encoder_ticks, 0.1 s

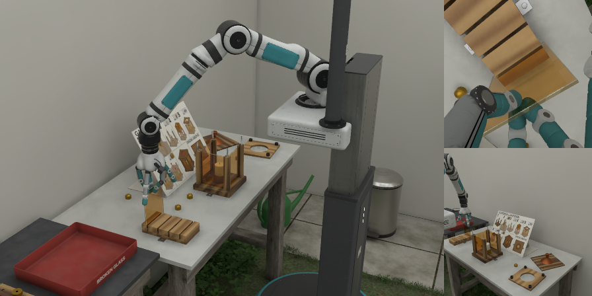R joints -44 57 80 0 43 44, 508 435 160, 0 0 -100, 100 1 0, 1, tips 0 -7 146, 100 -33 140, 6 7 148, -6 7 148, -93 -30 144. Torso joints 839. Base. Camera -481 1839 1073, 41 -82 -41, -89 -45 -1
1546,2698,2960,2049,2533,2545,1,0,-7,146,100,-33,140,6,7,148,-6,7,148,-93,-30,144,839,0,0,2048

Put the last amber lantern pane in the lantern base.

1551,2641,2991,2049,2560,2523,0,0,7,136,100,-32,140,-5,-9,136,4,-6,138,-94,-30,143,839,0,0,2048
